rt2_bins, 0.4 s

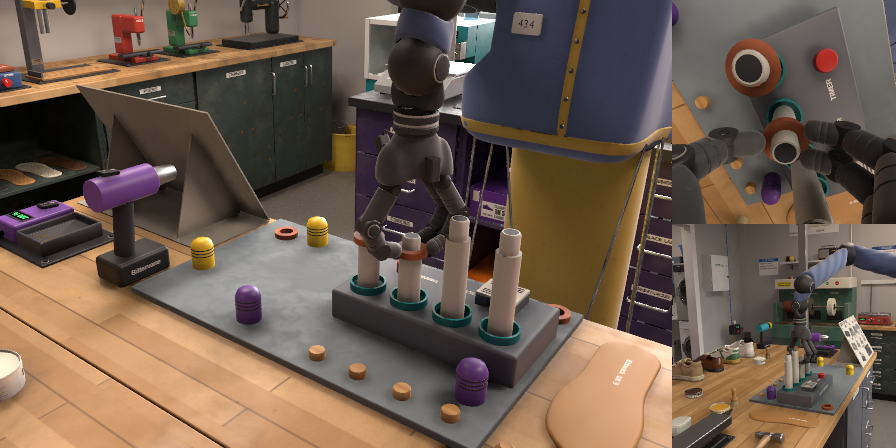R 726 42 1023, -1 1 -100, -91 41 1, 34, tips 0 -29 158, 15 28 160, -15 27 160. Base. Camera 1459 473 1428, -73 -56 -39, -61 79 0

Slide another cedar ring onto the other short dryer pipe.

0 128 128 128 128 128 128 195 128 112 135 128 141 133 128 142 133 128 128 128
